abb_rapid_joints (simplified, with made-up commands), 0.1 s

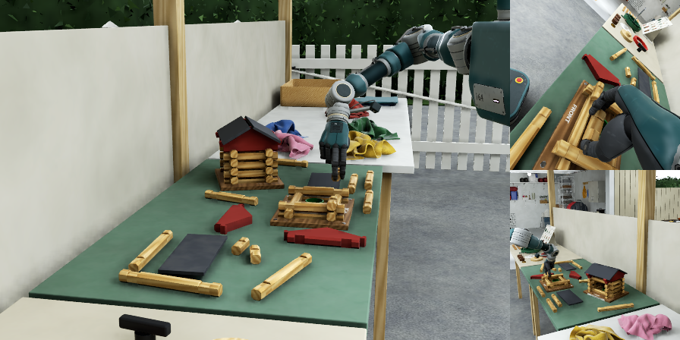R joints 64 94 -90 116 117 -44 -68, 352 -306 110, 0 0 -100, 35 94 0, 47, tips 15 15 124, 23 71 124, 6 85 126, -10 43 56, -22 42 51. Torso joints 741. Base. Camera 811 1352 524, -13 -96 -23, -99 14 -1
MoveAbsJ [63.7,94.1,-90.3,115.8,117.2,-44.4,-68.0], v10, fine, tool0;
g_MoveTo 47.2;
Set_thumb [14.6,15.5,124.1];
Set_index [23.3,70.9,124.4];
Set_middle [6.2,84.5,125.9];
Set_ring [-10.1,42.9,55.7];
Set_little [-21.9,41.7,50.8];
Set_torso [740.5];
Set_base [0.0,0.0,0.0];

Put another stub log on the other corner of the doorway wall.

MoveAbsJ [62.0,95.5,-91.9,110.6,123.1,-45.3,-78.3], v300, fine, tool0;
g_MoveTo 32.4;
Set_thumb [14.1,34.9,120.3];
Set_index [22.7,70.6,124.3];
Set_middle [6.3,65.5,121.9];
Set_ring [-10.6,42.5,56.0];
Set_little [-21.5,41.7,50.9];
